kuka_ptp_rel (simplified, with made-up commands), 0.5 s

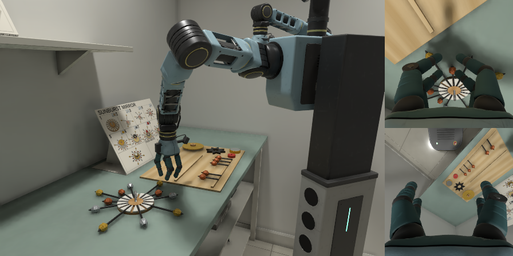R joints 114 10 -77 99 117 -102 4, 322 39 443, 0 0 -100, 0 100 0, 112, tips 19 -66 131, 19 66 131, -19 66 131, -19 -66 131. L joints 66 120 -114 123 -107 45 -156, 187 484 70, 3 -1 -100, -96 -28 -2, 24, tips 19 20 131, 19 -20 131, -19 -20 131, -19 20 131. Torso joints 762. Base. Camera -693 732 464, 91 -35 -24, -36 -93 1

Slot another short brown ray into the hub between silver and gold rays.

R: PTP_REL {A1 -0.05, A2 0.02, A3 -0.06, A4 0.26, A5 -0.05, A6 0.15, A7 0.17}
L: PTP_REL {A1 2.38, A2 -20.35, A3 -0.75, A4 9.79, A5 -22.38, A6 8.95, A7 10.76}
L: GRIP(24.1)
SET_torso({t1 1.2})
